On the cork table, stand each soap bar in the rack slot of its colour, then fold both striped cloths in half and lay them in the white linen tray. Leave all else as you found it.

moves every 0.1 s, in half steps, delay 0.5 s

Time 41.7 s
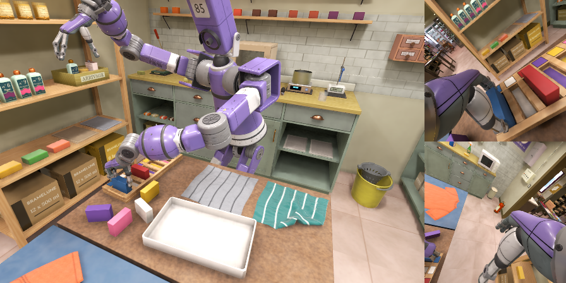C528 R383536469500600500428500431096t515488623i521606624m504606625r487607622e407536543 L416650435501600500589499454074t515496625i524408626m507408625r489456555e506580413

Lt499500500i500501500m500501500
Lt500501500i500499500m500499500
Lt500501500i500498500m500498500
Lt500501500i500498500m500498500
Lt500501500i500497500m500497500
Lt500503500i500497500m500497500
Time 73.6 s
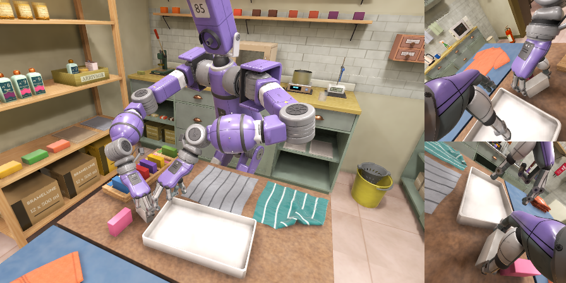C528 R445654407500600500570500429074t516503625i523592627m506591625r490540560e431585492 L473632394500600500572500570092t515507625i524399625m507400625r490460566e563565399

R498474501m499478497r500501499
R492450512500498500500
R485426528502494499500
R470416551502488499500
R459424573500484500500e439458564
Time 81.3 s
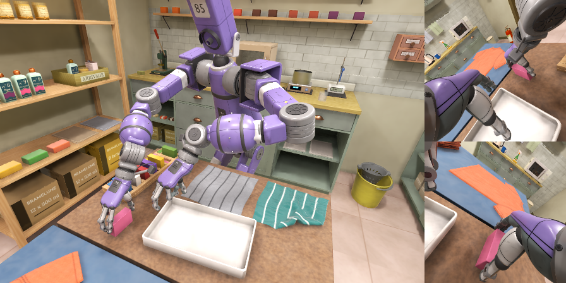C528 R429654392500600500456500410094t515493624i524602625m507601625r490540566e437582485 L473632394500600500572500570092t515507625i524399625m507400625r490460566e563565399

Rt500517501i500495501m500495500r500500499
Rt501534498i499488501m500489499r500500497
Rt502544493i499479500m499481498
Rm499480497r500500497
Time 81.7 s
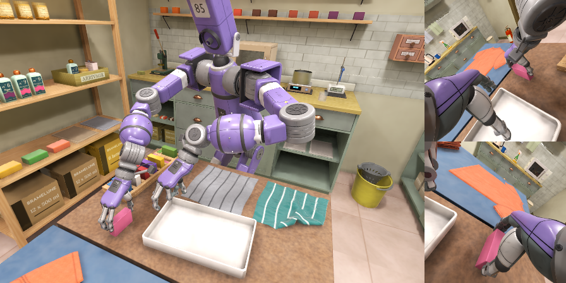C528 R429654392500600500456500410077t515501624i524593625m507593625r490540566e437582485 L473632394500600500572500570092t515507625i524399625m507400625r490460566e563565399

Rm499479497r500500497
Rt503540493
Rr500500497
hold
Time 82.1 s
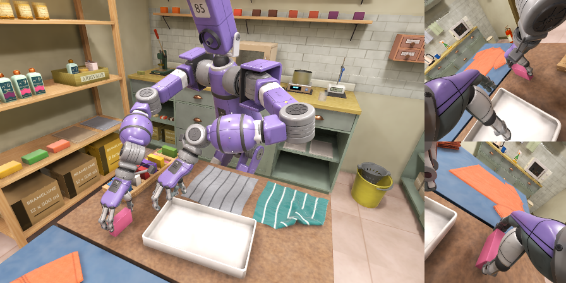C528 R430654392500600500456500410074t515504625i524593626m507593625r490540563e437582485 L473632394500600500572500570092t515507625i524399625m507400625r490460566e563565399

Rr500501497
hold
hold
R500494500r500501498
R501484502500498500500
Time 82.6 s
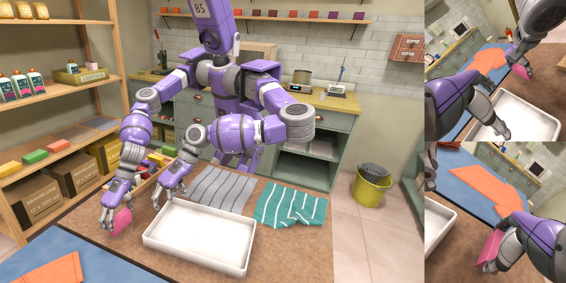C528 R429654392500600500456500410074t515505625i524593626m506593625r490540559e437582485 L473632394500600500572500570092t515507625i524399625m507400625r490460566e563565399

R503466516500492500500e465494526
R505452537500484500500
R509444570500472500500
R515442597500458500500
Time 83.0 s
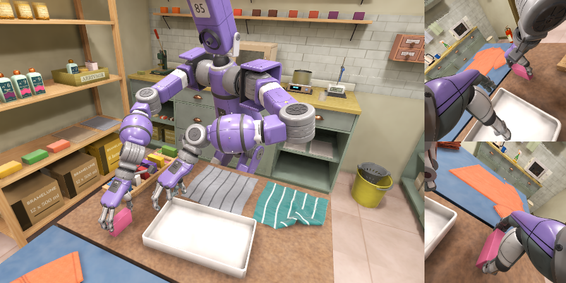C528 R430654392500600500456500410074t515505625i524593626m506593625r490541557e437582485 L473632394500600500572500570092t515507625i524399625m507400625r490460566e563565399

R518444612502452499500
R519446614502450499500e432458603
R521456613502450499500e446460601
R522470617503448497500e458468603
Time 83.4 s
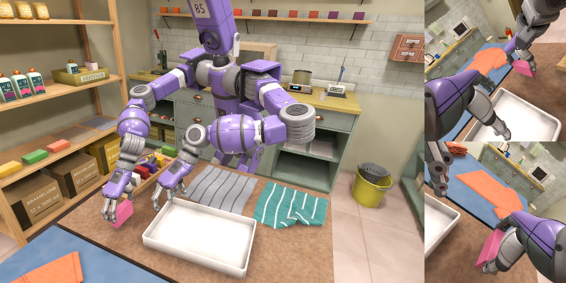C528 R431646397500600500464500407074t515505625i524593626m506593625r490542556e430580491 L473632393500600500572500570092t515507625i524399625m507400625r490460566e563565399

R520486618503448497500e469478598
R519496617502448499500e478484596
R520500616502450499500e486488592
R522500617502450499500e493490592
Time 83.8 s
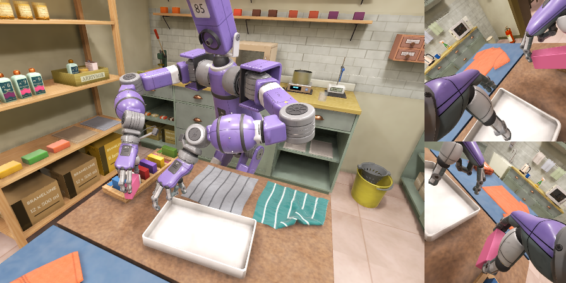C528 R435633424499600499502499400074t515504625i524593626m506593625r490542556e409571518 L473632393500600500572500570092t515507625i524399625m507400625r490460566e563565399

R520502616502450499500
R519504614502450499500
R520506616503448497500
R519508614503448497500
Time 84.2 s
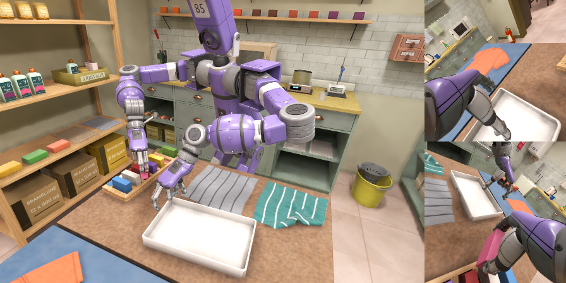C528 R439631448499600499539500408074t515504625i524593626m506593625r490542556e404567539 L473632394500600500572500570092t515507625i524399625m507400625r490460566e563565399

R518508607502452499500
R517508593502460499500
R510508562502474499500
R504508530502486499500i498478499r500501500
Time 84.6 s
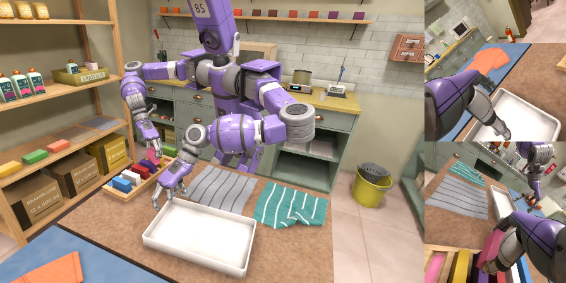C528 R443632473499600499570500428074t515504625i524593626m506593625r490542556e405567558 L473632394500600500572500570092t515507625i524399625m507400625r490460566e563565399

R503506510
hold
R500502500503500500500
hold
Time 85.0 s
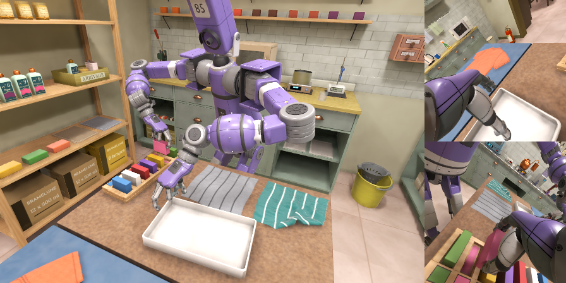C528 R446633491499600499586500449074t515504625i524593626m506593625r490542556e408567569 L473632394500600500572500570092t515507625i524399625m507400625r490460566e563565399

hold
Rt503539494i499479500m500480498
R500500500
R498512501
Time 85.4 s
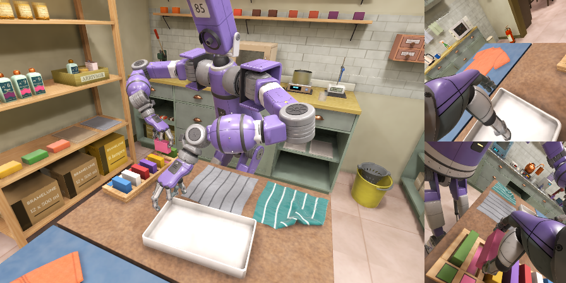C528 R447634493500600500588500453074t515504625i523593625m506593625r490543556e408567571 L473632393500600500572500570092t515507625i524399625m507400625r490460566e563565399

R498524501e497500497
R498536501
R497542500t502540493
R500542500
R500534500
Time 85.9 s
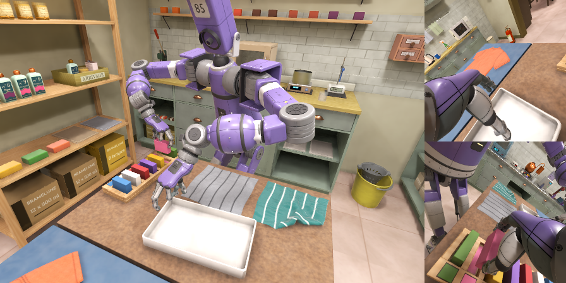C528 R446635493500600501588501453074t516504625i523593625m506593625r490543556e408568570 L473632394500600500572500570092t515507625i524399625m507400625r490460566e563565399

R500528500
R500522500
R500516500
R500510500
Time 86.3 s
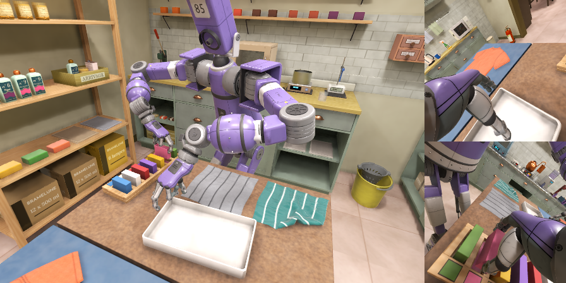C528 R446644493500600501588500453074t515504625i523593625m506593625r490543556e408570568 L473632394500600500572500570092t515507625i524399625m507400625r490460566e563565399

R500506500t501539494
hold
hold
hold
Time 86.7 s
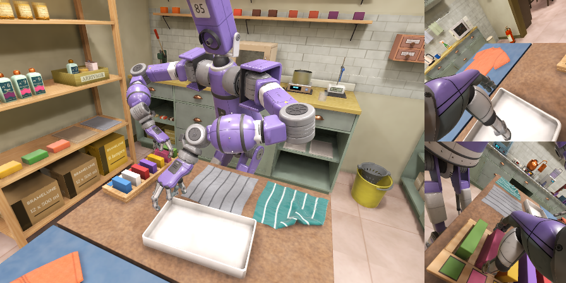C528 R446649493500600501588501453074t515504625i523593625m506593625r490543556e408572567 L473632394500600500572500570092t515507625i524399625m507400625r490460566e563565399

Rt501520499i499489501m500490500
Rt501500500i500499500m500499500
Rt500499500i500501500m500501500
Rt500499500i500502500m500502500
Rt500499500i500502500m500502500
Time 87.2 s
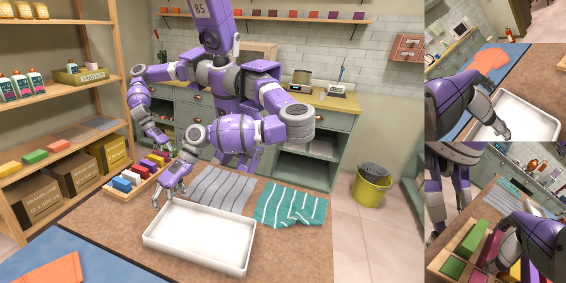C528 R446650493500600501588501453074t515504625i523593625m506593625r490543556e408573567 L473632394500600500572500570092t515507625i524399625m507400625r490460566e563565399

Rt500499500i500503500m500503500
Rt500492500i500506500m500506500r500499504
Rt500494500i500504500m500505500r500499505
Ri501500500m500501500r500499505
Ri500498500r500499505
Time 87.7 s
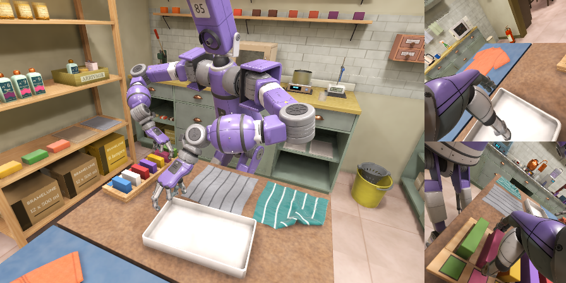C528 R446650493500600501588500453080t515501624i523595625m506595626r490543556e408573567 L473632394500600500572500570092t515507625i524399625m507400625r490460566e563565399

R500494500t500499500i500501500m500500499r500499505 L501500504t500503499i500497500m500497500
R500484500500502500500i500502500m500501500r500499504 L501500514502500499500
R500464497500510500500t500499500 L504500536505502496500
R499438493501524502500 L505500563508502494500
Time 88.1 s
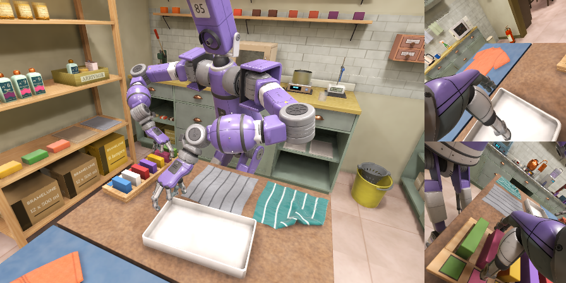C528 R446650493500600501588501453091t515495624i523600625m506600626r490542560e408573567 L473632394500600500572500570092t515507625i524399625m507400625r490460566e563565399

R498430488504540505500t500497500i500502500m500503500 L509500580508502491500
R497440484504552505500 L511500592510502490500
R498460481504556505500i500502500e503478513 L512502596511502488500e462500495
R498482481505556503500 L511506595511502488500e455500496
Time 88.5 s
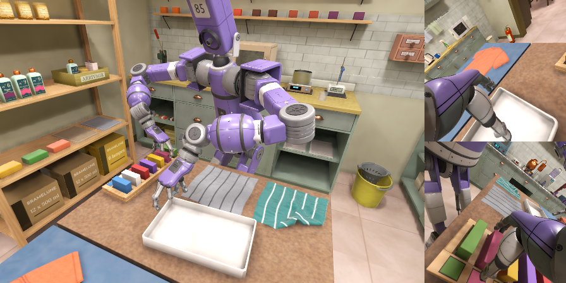C528 R446646493500600501587501450092t515494624i524601625m506600625r490541565e408571569 L473632397502600501572498569096t515509624i524396625m507397625r490460566e563565399

R498494481507558502500 L508510592511502488500
R498500481507558502500 L509512589511502488500
R498500481507560502500 L509512573510502490500
R498500481507558502500 L506508545
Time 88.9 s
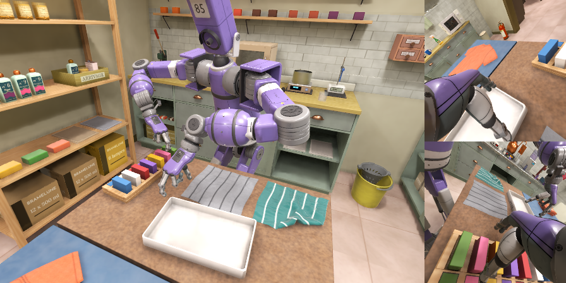C528 R445634490497600504564505423096t515491624i524603625m506603625r490541565e409566573 L476632417509599508573488568096t515510624i524396625m507397625r490460566e558566398

R496500480507558502500 L503504523503500497500
R496500480507558499500
R495500481507560499500
R496500483507558499500
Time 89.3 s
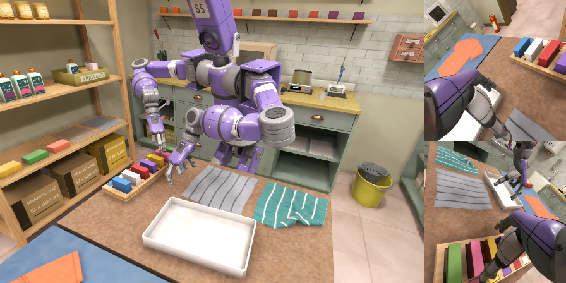C528 R445633486498599510526511404096t515491624i524603625m506603625r490541565e408567571 L478634435517597515572478566096t515510624i524396625m507397625r490460566e547568398

R496500483507558499500e493512444
R495500481507558496500e494508443
R496502483506556495500e496510449
R497504484505556496500
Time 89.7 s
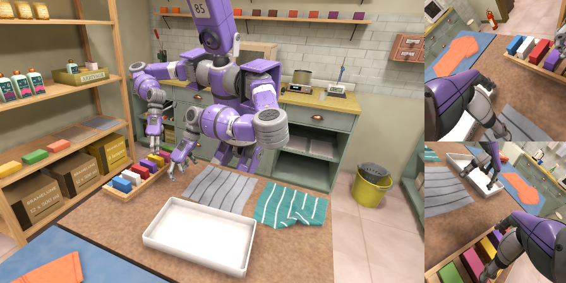C528 R444633482503599516484516403096t515491624i524603625m506603625r490541565e406570562 L479634438518597516572476565096t515510624i524396625m507397625r490460566e545569398

R497504487504544499500
R496506493503528497500
R497506497502512499500
R499504498500504500500
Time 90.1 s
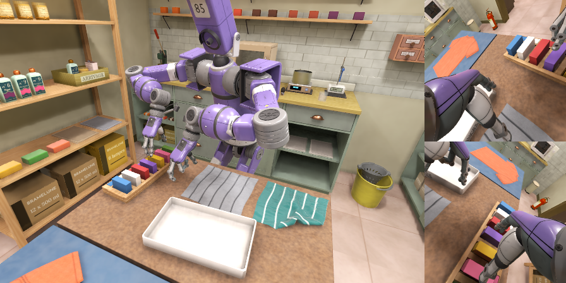C528 R443633479512598518449521416096t515491624i524603625m506603625r490541565e405572554 L478634438518597516572476565096t515510624i524396625m507397625r490460566e545569398

hold
hold
hold
B497501504
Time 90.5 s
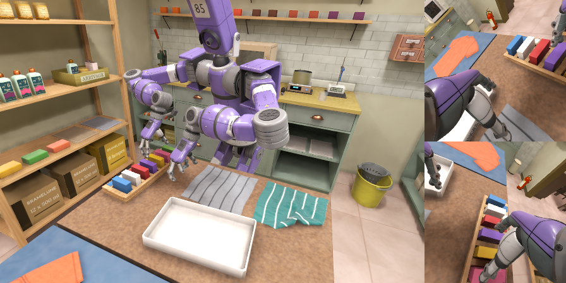C528 R443634477518597516428524434096t515491624i524603625m506603625r490541565e405575545 L478634438518597516572476565096t515510624i524396625m507397625r490460566e545569398

B491504516
B482508532
B473512547
B466515559
B462516566
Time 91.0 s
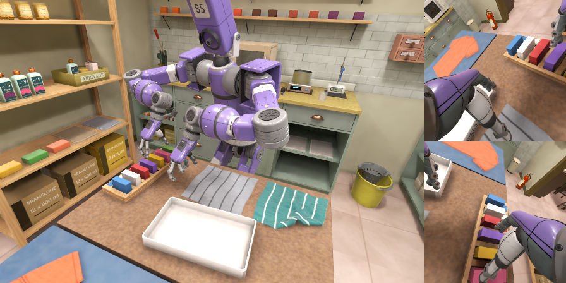C528 R443634477518597516428524435096t515491624i524603625m506603625r490541565e405576545 L479634438518597516572476565096t515510624i524396625m507397625r490460566e545569398

B460516570
B461515568
B466513559
B473511548
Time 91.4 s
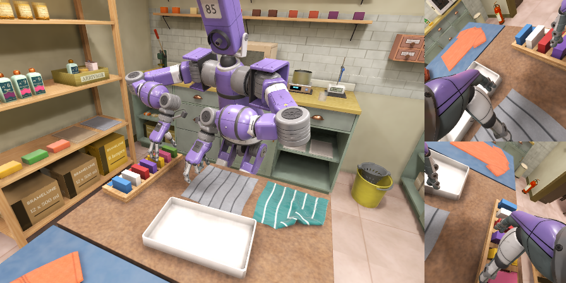C528 R460634470516597518438524426096t515491624i524603625m506603625r490541565e414576534 L501634437515597519563476574096t515510624i524396625m507397625r490460566e572569406

B481509536
R499500498 B491505518
hold
hold
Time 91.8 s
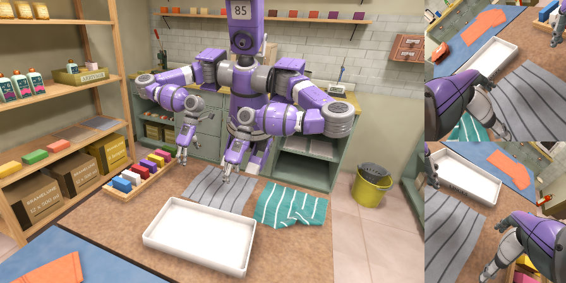C528 R488634466512597521453524415096t515491624i524603625m506603625r490541565e430576518 L534634441511597521547476585096t515510624i524396625m507397625r490460566e610569425

hold
hold
hold
L500500500
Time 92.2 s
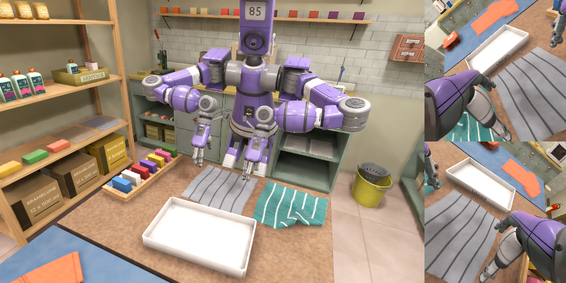C528 R498634466510597522459524412096t515491624i524603625m506603625r490541565e436576514 L545634444510597522541476588096t515510624i524396625m507397625r490460566e622569433

hold
hold
hold
hold
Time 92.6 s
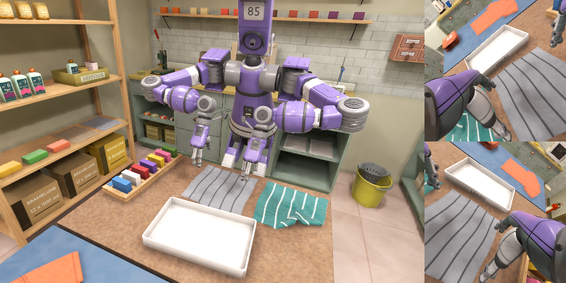C528 R497634465511597522459524412096t515491624i524603625m506603625r490541565e435576514 L544634444510597522541476588096t515510624i524396625m507397625r490460566e622569433

Li499500500m499500500r500500501
Lt500501500i498499500m499499500r500501516
Lt500502500i498498500m498498500r498486542
Lt500502499i498498499m498497500r497456554
Lr497441539
Lt500501500r499446515
hold
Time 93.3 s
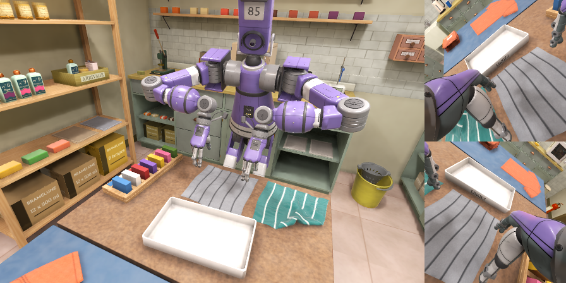C528 R497634465511597522459524412096t515491624i524603625m506603625r490541565e435576514 L544634444510597522541476588096t515510624i523396625m506397625r490461569e622569433

Lr501487498
Lr500495499
Rr500499501
Rt500499500i499501500m499501500r500498514
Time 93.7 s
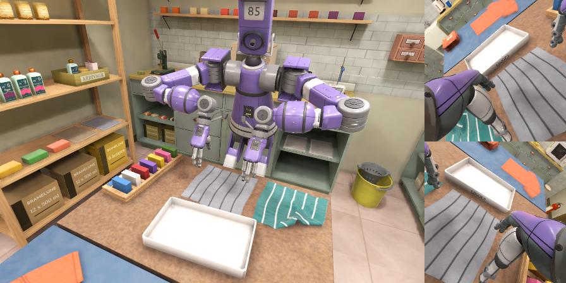C528 R497634465511597522459524412096t515491624i524603625m506603625r490541565e435576514 L544634444510597522541476588096t515512623i521395624m504394626r487407623e622569433

Rt500498499i498502499m498502500r498512541
Rt500497499i497503499m498503500r497544554
Rr497561542
Rr499551517
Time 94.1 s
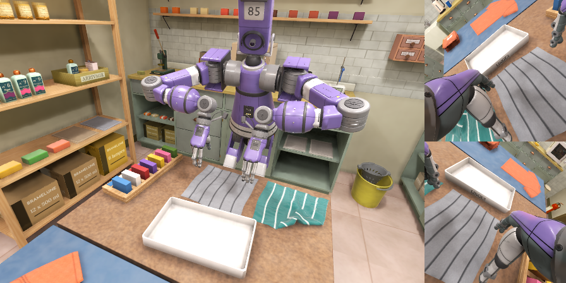C528 R497634465511597522459524412096t515491624i524603625m506603625r490541566e435576514 L544634444510597522541476588096t515512623i521395624m504394626r488393622e622569433

Rr501527501
Rr501513498
Rt500504501i500498501m500498500r500502498 Lt500493502i500506502m500502500r500503500
R500506500498500501500t500509501i500492501m500492500r500494499 L499506498498500501500t500488502i500512502m500507500r500508500
